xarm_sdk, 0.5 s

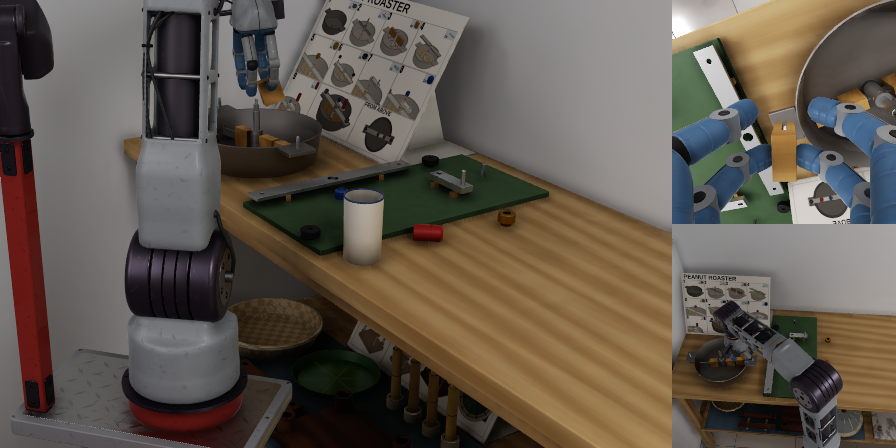R 761 40 180, 1 -8 -100, 84 54 -4, 34, tips 18 -25 146, 18 25 146, -18 14 144, -18 -14 144. Camera -901 -531 656, 89 23 -38, 26 -97 2
arm.set_servo_cartesian([761.4, 40.4, 179.9, -177.9, 3.9, 122.7])
arm.set_gripper_position(229)
arm.move_thumb(18.3, -25.1, 146.4)
arm.move_index(18.4, 24.9, 146.3)
arm.move_middle(-18.4, 14.1, 143.7)
arm.move_ring(-18.4, -14.4, 144.2)

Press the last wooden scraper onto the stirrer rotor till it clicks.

arm.set_servo_cartesian([840.8, 103.8, 165.2, -173.1, -2.8, 176.4])
arm.set_gripper_position(232)
arm.move_thumb(18.3, -25.2, 146.5)
arm.move_index(18.4, 25.4, 146.2)
arm.move_middle(-18.4, -2.4, 136.1)
arm.move_ring(-18.4, 2.1, 136.6)
